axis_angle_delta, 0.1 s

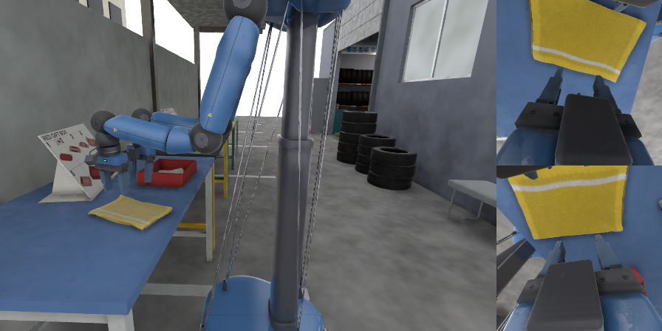R 462 13 917, 7 10 -99, 94 -34 3, 60. L 499 129 917, -2 -10 -99, -94 34 -2, 60. Base. Camera 89 978 1232, -4 -97 -26, -100 3 3

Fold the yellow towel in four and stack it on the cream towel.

right position: -0.5 0.7 0.1; rotation: 0.03 0.20 -0.98 5.6
left position: 1.0 0.1 0.1; rotation: -0.10 0.18 -0.98 5.6
base: 0.0 0.0 0.0
